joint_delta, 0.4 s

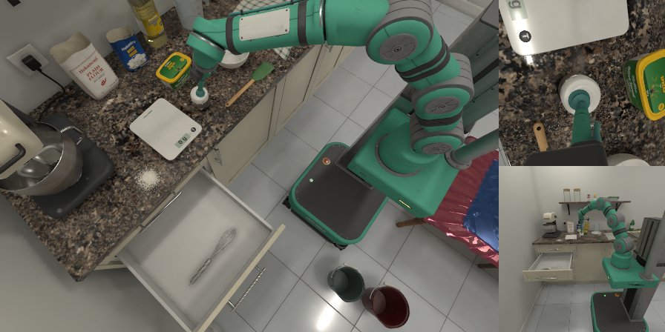R joints 61 32 10 68 -29 61 -71, 369 -669 365, 0 -36 -93, 0 -93 36, 0. Torso joints 527. Camera 668 -186 1074, -27 -23 -94, -65 76 0

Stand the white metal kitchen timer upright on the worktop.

R499502513509504471517500
